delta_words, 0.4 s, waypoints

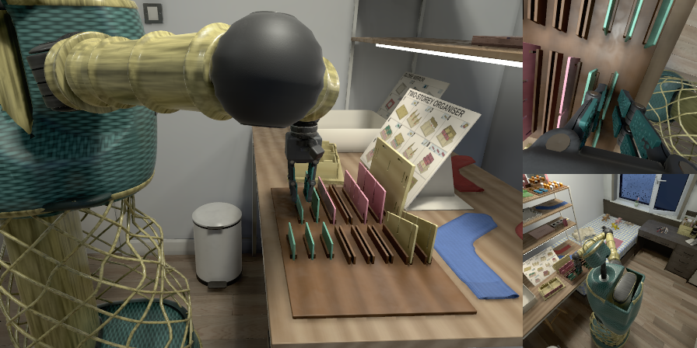R 102 382 852, 0 100 0, -100 0 -5, 22. Base. Camera 460, 0 37 93, 100 -1 0

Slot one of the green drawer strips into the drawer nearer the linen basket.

R down 32 tipaway 0
